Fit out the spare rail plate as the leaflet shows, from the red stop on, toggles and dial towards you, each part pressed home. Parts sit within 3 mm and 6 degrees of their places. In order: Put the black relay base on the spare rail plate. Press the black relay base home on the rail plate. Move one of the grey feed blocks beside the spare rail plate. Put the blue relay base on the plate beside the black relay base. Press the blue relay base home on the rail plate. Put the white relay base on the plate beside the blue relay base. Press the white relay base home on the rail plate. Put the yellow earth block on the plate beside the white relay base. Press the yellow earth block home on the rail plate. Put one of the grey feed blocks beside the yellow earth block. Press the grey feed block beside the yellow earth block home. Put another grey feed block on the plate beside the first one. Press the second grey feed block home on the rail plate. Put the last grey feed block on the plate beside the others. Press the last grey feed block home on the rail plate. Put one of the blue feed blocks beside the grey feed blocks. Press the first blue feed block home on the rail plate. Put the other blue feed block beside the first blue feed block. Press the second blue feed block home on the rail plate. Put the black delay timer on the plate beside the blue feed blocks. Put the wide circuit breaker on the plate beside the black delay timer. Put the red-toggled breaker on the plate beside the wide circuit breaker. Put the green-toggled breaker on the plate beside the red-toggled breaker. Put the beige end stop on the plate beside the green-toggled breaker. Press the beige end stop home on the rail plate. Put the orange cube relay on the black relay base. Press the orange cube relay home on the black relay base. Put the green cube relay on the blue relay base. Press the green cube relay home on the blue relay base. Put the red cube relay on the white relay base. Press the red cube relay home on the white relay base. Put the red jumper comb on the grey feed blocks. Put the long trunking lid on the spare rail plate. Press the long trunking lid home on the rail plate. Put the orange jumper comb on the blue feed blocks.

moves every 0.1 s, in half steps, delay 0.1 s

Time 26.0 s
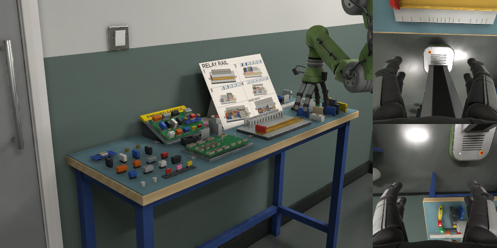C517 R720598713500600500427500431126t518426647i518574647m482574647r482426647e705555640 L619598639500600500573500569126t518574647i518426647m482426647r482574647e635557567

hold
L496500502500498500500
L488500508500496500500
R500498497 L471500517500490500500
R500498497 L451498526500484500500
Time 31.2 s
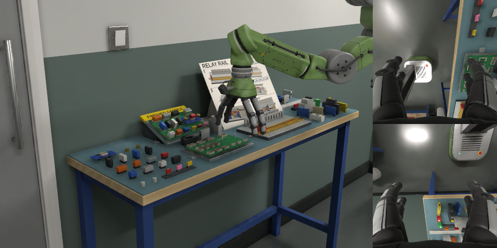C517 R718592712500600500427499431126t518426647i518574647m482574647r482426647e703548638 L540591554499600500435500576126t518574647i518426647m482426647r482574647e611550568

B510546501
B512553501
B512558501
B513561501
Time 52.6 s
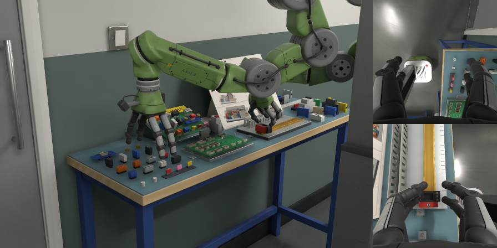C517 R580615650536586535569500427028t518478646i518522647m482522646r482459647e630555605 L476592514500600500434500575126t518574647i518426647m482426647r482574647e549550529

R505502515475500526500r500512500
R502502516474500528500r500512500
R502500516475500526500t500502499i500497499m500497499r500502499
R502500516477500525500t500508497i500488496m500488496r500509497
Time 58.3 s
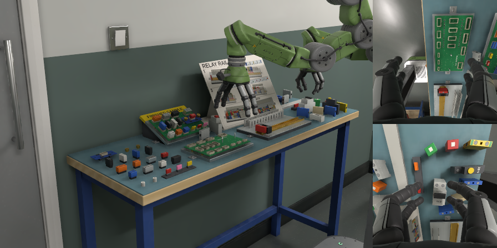C517 R646606746506600505568499427050t518467647i518533647m482533647r482467646e702554695 L542591605499600500434500575126t518574647i518426647m482426647r482574647e615550620

hold
hold
hold
hold
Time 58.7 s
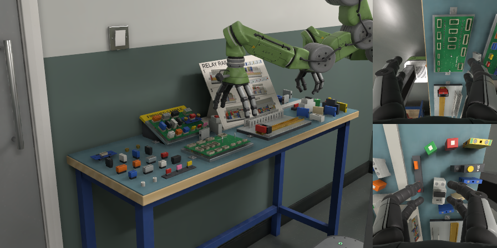C517 R646606745507600506568500427050t518467647i518533647m482533647r482467646e702554695 L541592604500600500434500575126t518574647i518426647m482426647r482574647e615550620

hold
hold
hold
hold
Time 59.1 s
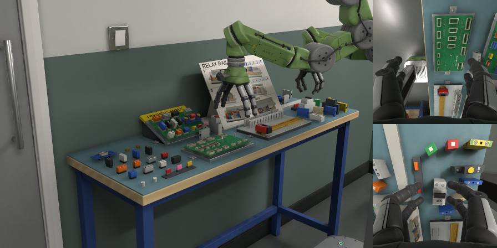C517 R646606745507600505568499427050t518467647i518533647m482533647r482467646e702554695 L542591605500600500434500575126t518574647i518426647m482426647r482574647e615550620

R497498506500508500500t500494500i500506500m500505500r500494500
R494498519499518501500t500491500i500509500m500509500r500491500
R484498537499534501500
R476498552499550504500
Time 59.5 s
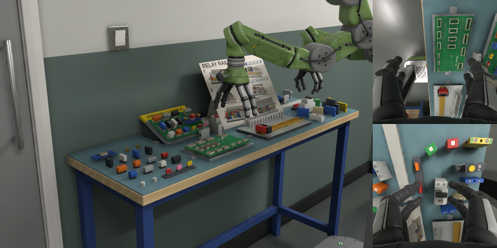C517 R645606747507600505564499423059t518462647i518537647m482537647r482463646e700554696 L542592604500600500434500575126t518574647i518426647m482426647r482574647e615550620

R465498566499566504500
R460500575499576504500
R459500579500582506500
R460500580503582506500
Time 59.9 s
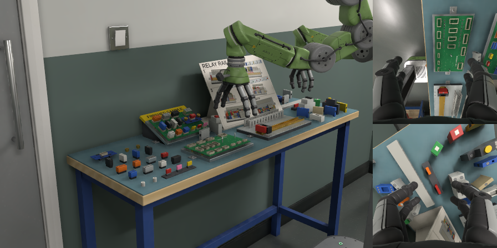C517 R638606759506600501525499403067t518458647i518541646m482542647r482458646e690555707 L542592605500600500434500575126t518574647i518426647m482426647r482574647e615550620

R460500580503582506500
R460500578503580506500
R464500570503572506500
R471500560503560506500
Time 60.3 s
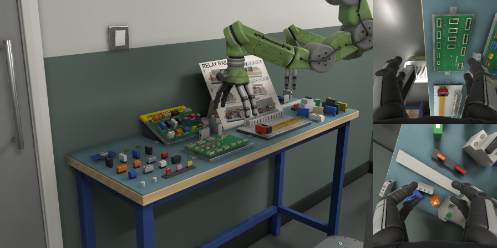C517 R629606776503600499468500405067t518458647i518541646m482542647r482458646e679554720 L542592605500600500434500575126t518574647i518426647m482426647r482574647e615550620

R480500542503544503500
R488500524503528503500
R496500510
hold
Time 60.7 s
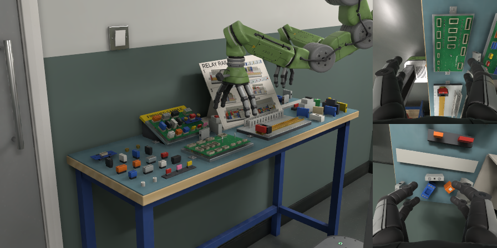C517 R624607785501600499438500421067t518458647i518541646m482542647r482458646e674552728 L542592605500600500434500575126t518574647i518426647m482426647r482574647e615550620

hold
hold
R501506499
R503514497
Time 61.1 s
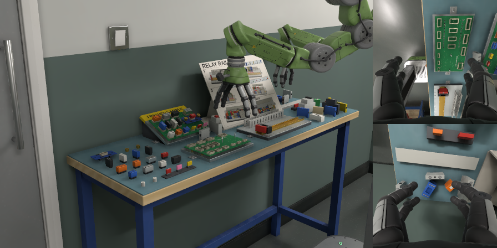C517 R624607786500600500437500422067t518458647i518541646m482542647r482458646e674552728 L542592604500600500434500575126t518574647i518426647m482426647r482574647e615550620

R503516497
R503514497
R501508499
hold
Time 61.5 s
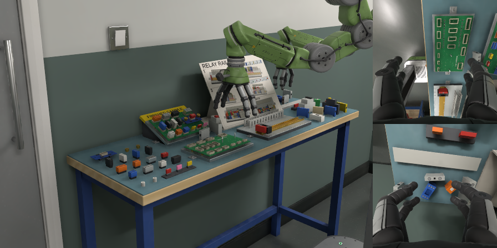C517 R624610786500600500437500422067t518458647i518541646m482542647r482458646e675553728 L542592605500600500434500575126t518574647i518426647m482426647r482574647e615550620

R503500500
hold
R503498500
R503494500
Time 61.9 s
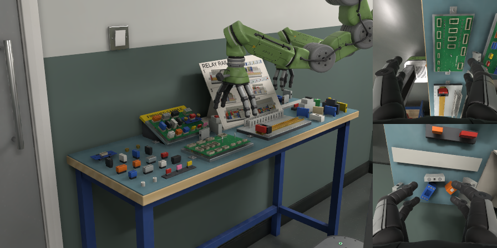C517 R624610785500600500437500422067t518458647i518541646m482542647r482458646e675554728 L542592605500600500434500575126t518574647i518426647m482426647r482574647e615550620

hold
hold
R501502499
hold
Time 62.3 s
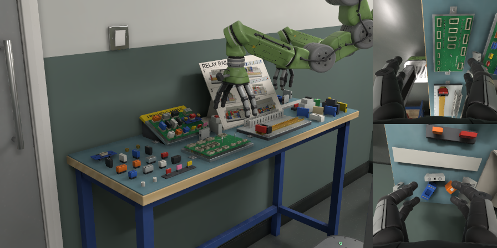C517 R624610786500600500437500422067t518458647i518541646m482542647r482458646e675553728 L542592605500600500434500575126t518574647i518426647m482426647r482574647e615550620

hold
hold
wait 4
R508502494
R515510490
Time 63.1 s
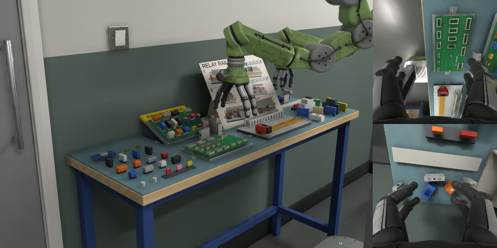C517 R624610786500600500437500422067t518458647i518541646m482542647r482458646e675554728 L542592605500600500434500575126t518574647i518426647m482426647r482574647e615550620

R526520481
R532526475
R530526476
R521516484
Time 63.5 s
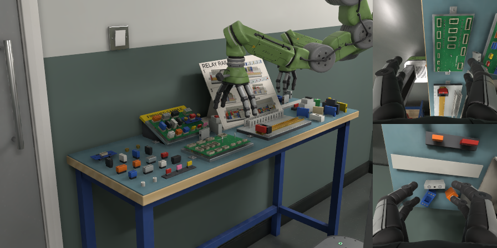C517 R628614782500600500437500422067t518458647i518541646m482542647r482458646e678557724 L542592605500600500434500575126t518574647i518426647m482426647r482574647e615550620

R511508491
hold
hold
R501498501
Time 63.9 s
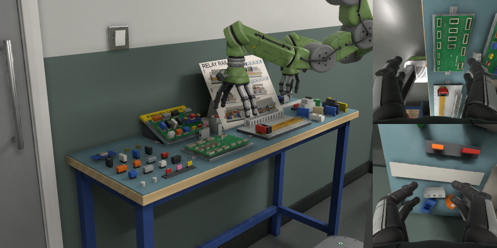C517 R631617780500600500437500422067t518458647i518541646m482542647r482458646e681559721 L542592605500600500434500575126t518574647i518426647m482426647r482574647e615550620

hold
hold
R503500500
R503504500
R503510500
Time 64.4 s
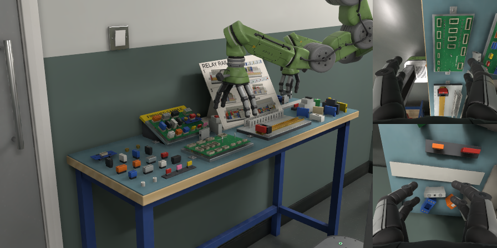C517 R631616780500600500437500422067t518458647i518541646m482542647r482458646e681559722 L542592605500600500434500575126t518574647i518426647m482426647r482574647e615550620

R503516500
R503522500
R503522500
R503520500
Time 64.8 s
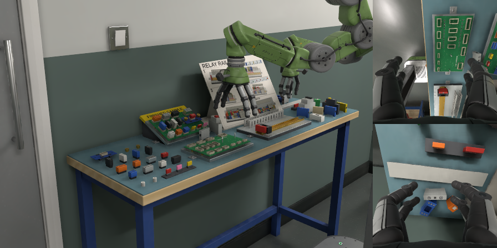C517 R631620780500600500437500422067t518458647i518541646m482542647r482458646e681560722 L542592605500600500434500575126t518574647i518426647m482426647r482574647e615550620

R503518500
R501512499
R501506499
hold
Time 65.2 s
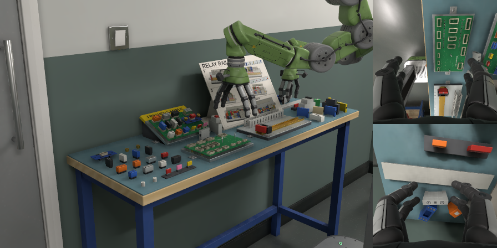C517 R631624780500600500437500422067t518458647i518541646m482542647r482458646e681560722 L542592605500600500434500575126t518574647i518426647m482426647r482574647e615550620

hold
hold
R503500500m500489500r500511500
hold
hold
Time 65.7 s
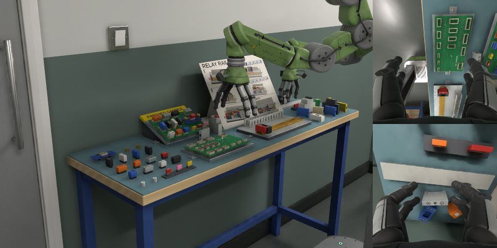C517 R631624780500600500437500422067t518458647i518541646m482540647r482460646e681561721 L542592605500600500434500575126t518574647i518426647m482426647r482574647e615550620

hold
Rm500495500r500505500
Rm500492499r500507500
Rm500490499r500509500
Rm500488498r500511499
Rm500487498r500513498
Rm500486497r500514497
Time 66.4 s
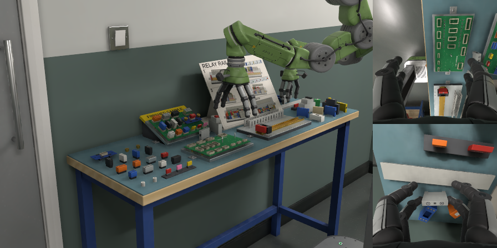C517 R631624780500600500437500422067t518458647i518541646m482532647r482467647e681561721 L542592605500600500434500575126t518574647i518426647m482426647r482574647e615550620

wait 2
R500486492500498500500
R498474479500494500500
R496458461500486500500
R494452442500480500500
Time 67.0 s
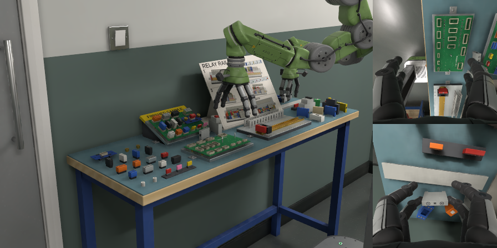C517 R630621778500600500440500420067t518458647i518541646m482532647r482467647e681560720 L542592605500600500434500575126t518574647i518426647m482426647r482574647e615550620

R488460425500474500500
R486480413500470500500
R486494410499468499500
R486498410499466499500
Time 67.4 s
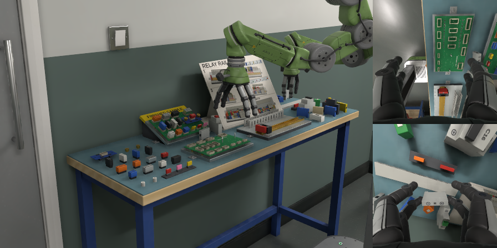C517 R627614762500600501456501410067t518458647i518541646m482532647r482467647e684561712 L542592604500600500434500575126t518574647i518426647m482426647r482574647e615550620

R486498410497466500500
R487500408497468500500
R487500408499468499500
R487500414500470500500
